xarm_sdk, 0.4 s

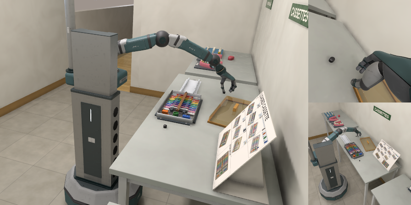R 350 -729 62, 2 -5 -100, 35 -93 5, 30, tips 15 24 124, 21 69 125, 4 69 125. Base. Camera -1349 -751 656, 87 27 -41, 32 -94 7
arm.set_servo_cartesian([350.1, -729.3, 61.9, 176.9, -0.2, 20.7])
arm.set_gripper_position(265)
arm.move_thumb(15.4, 24.2, 124.0)
arm.move_index(21.0, 69.1, 125.3)
arm.move_middle(4.2, 69.2, 124.9)
base.move(0.0, 0.0, 0.0)

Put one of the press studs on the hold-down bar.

arm.set_servo_cartesian([353.1, -729.1, 60.6, 177.0, 0.0, 20.8])
arm.set_gripper_position(264)
arm.move_thumb(15.5, 24.1, 123.9)
arm.move_index(21.0, 68.9, 125.3)
arm.move_middle(4.1, 69.7, 125.4)
base.move(57.7, 1.3, 2.4)
